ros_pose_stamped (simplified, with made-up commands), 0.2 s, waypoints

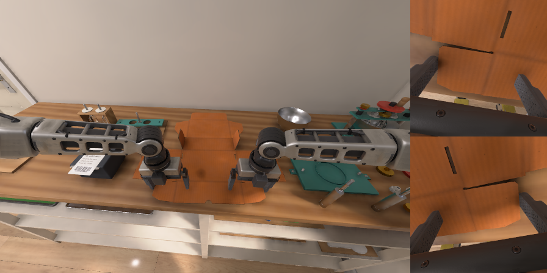R 375 -144 24, 0 7 -100, -2 -100 -7, 110. L 382 121 24, 0 -7 -100, -2 -100 7, 110. Base. Head 0 42. Camera 124 0 480, 74 0 -67, 0 -100 0
right_pose: {position: {x: 0.3751, y: -0.1441, z: 0.0239}, orientation: {x: -0.999, y: 0.012, z: -0.001, w: 0.034}}
right_gripper: {position: 0.1100}
left_pose: {position: {x: 0.3815, y: 0.1209, z: 0.0241}, orientation: {x: 0.999, y: -0.012, z: -0.001, w: 0.036}}
left_gripper: {position: 0.1100}
base: {forward: 0.0000, left: 0.0000, turn_left: 0.000}
head: {pan: 0.001, tilt: 0.735}

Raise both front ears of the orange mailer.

right_pose: {position: {x: 0.3751, y: -0.1337, z: 0.0489}, orientation: {x: -0.998, y: 0.012, z: 0.000, w: 0.061}}
left_pose: {position: {x: 0.3816, y: 0.1105, z: 0.0481}, orientation: {x: 0.998, y: -0.012, z: 0.000, w: 0.062}}
left_gripper: {position: 0.1095}
